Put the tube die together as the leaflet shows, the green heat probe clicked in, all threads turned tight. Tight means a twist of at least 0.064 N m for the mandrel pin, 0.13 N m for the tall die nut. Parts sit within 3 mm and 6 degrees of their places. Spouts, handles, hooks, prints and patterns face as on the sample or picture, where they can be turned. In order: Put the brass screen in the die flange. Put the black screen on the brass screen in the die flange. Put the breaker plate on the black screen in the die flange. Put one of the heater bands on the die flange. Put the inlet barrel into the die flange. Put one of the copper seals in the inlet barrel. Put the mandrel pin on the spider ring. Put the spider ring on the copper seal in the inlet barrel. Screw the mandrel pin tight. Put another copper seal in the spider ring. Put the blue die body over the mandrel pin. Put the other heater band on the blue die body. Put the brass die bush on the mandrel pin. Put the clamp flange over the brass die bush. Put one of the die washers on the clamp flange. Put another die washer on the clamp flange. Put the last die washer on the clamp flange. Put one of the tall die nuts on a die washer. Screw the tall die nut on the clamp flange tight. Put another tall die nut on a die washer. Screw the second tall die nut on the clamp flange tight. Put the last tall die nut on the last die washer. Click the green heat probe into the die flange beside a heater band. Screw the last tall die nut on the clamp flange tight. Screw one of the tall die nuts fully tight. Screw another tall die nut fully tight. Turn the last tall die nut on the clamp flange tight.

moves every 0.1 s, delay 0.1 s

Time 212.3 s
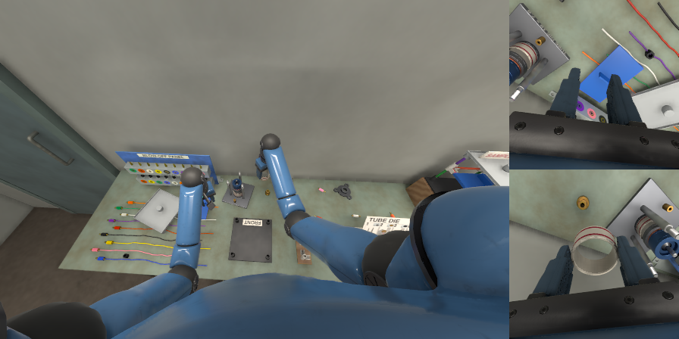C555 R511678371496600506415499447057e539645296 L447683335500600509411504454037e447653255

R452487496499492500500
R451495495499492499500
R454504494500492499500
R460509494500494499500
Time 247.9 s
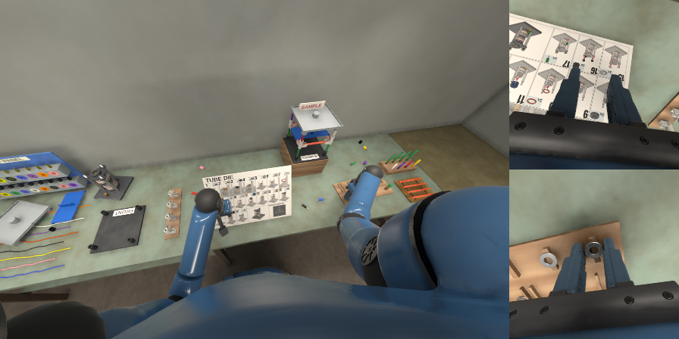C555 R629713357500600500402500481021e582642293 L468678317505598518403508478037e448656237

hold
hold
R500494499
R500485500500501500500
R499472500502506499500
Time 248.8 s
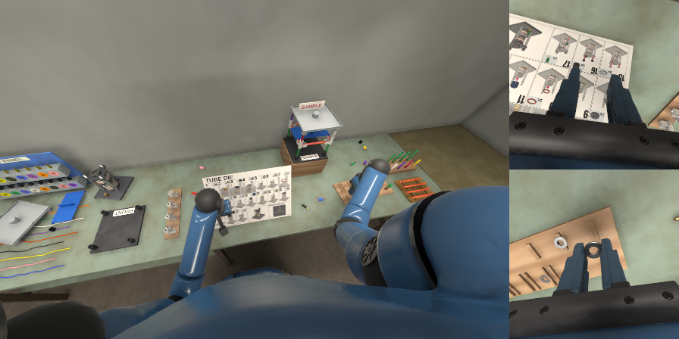C555 R628696357505600506400505498020e578645289 L468678317504598518403508478037e448656237

R494448500511527498500
R494448500512527499500
R494448501512527500500
R494451501512525500500
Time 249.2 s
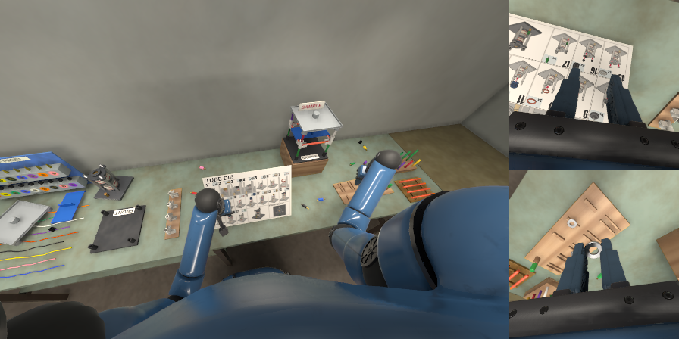C555 R626673357514597520408505539020e575648285 L468678317504598518403508478037e448656237

R495456500512522500500
R497468500509516501500
R498481500505509501500
R499491500502504501500
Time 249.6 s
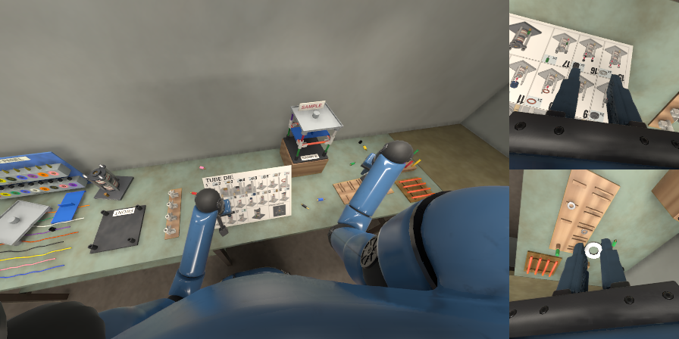C555 R624654357521593530425496566020e575647286 L468678317505598518403509478037e448656237

hold
hold
hold
R500500500
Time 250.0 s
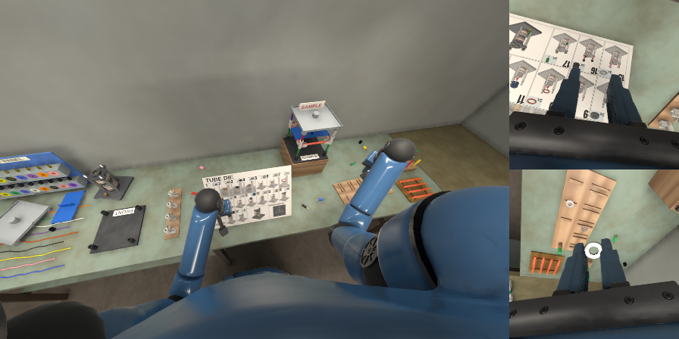C555 R623652357521593531428494569020e575647287 L468678317505598518403509478037e448656237

hold
hold
R499500500
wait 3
R500497500 L500497500
R500491500e499491499 L500491500e500491500
R500483500e499482499 L500483500e500482499
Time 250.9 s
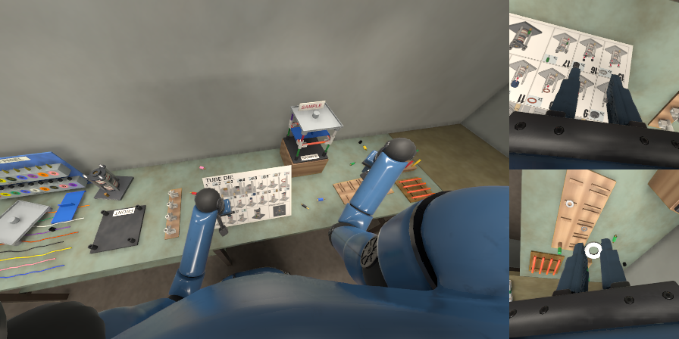C555 R623652357521593531428494569020e575647287 L468678317504598518403508478037e448657237

R500478500e499478499 L500478500e500478500
R500478499e499479499 L500479499e500479500
R500483499e499483498 L500483499e500482499
R500492500e499491498 L500492500e500490499
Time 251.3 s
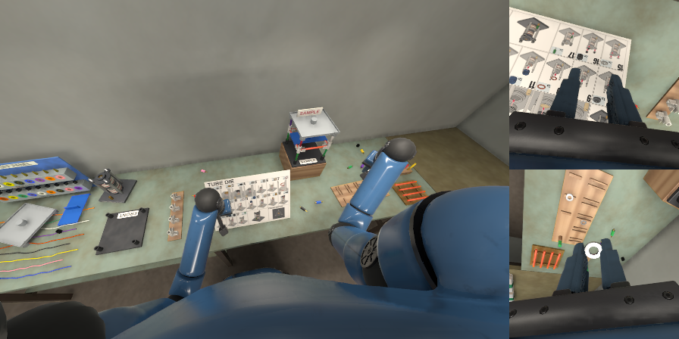C555 R623652357521593531428494569020e575648287 L468678317505598518403509478037e448657238

L500498500
hold
R500499500
hold
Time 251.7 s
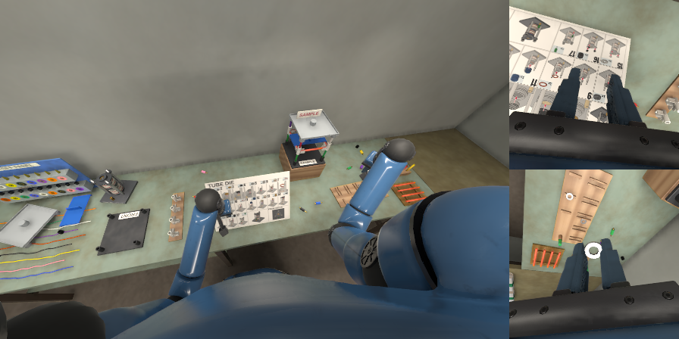C555 R623653357521593531428494569020e575647286 L468678317505598518403508478037e448656237

hold
B500504505
B499512515
B498522527
B498531539
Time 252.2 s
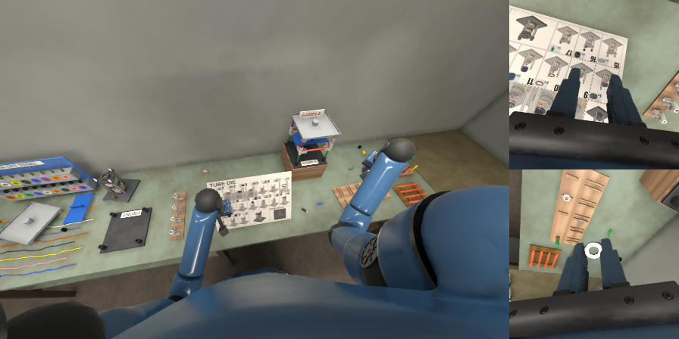C555 R622653357521593531428493569020e573647286 L467678317504598518403508478037e446656237

B497540549
B496547558
B494552565
B494555570
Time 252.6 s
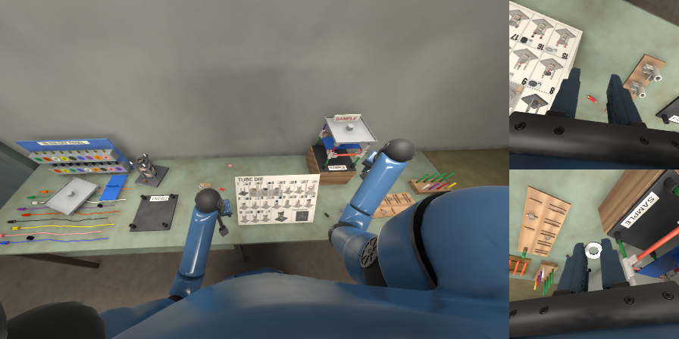C555 R623653356521593531428494569020e574647286 L468678317504598518403508478037e447656237

B493557573
B493558574
B493557573
B494555570
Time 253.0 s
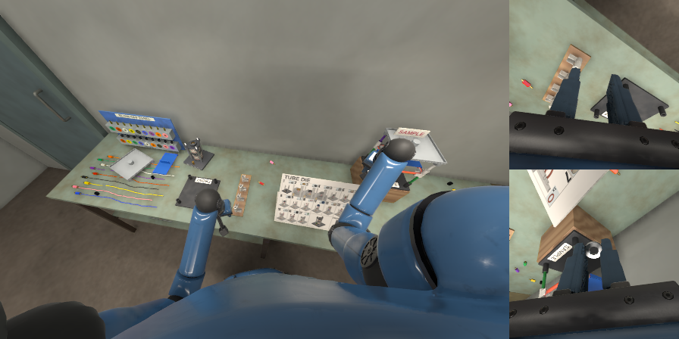C555 R623653357521593531428494569020e575647286 L468678317505598518403508478037e447656237

B494551565
R502500499501500500500 B495545558
B496538550
B498530540
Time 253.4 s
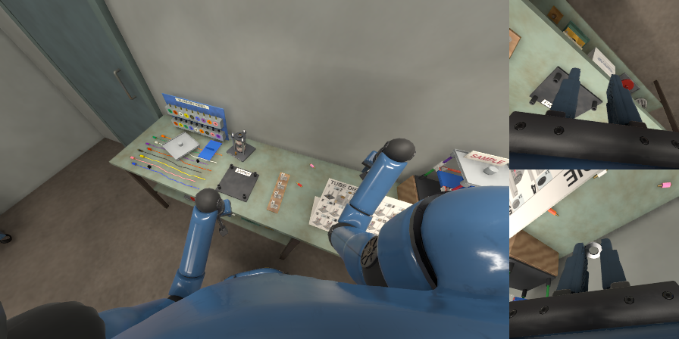C555 R624652357522592531428494569020e576647286 L469678317505598518403509478037e449656237

B499522528
B499512516
B501504506
B505500505
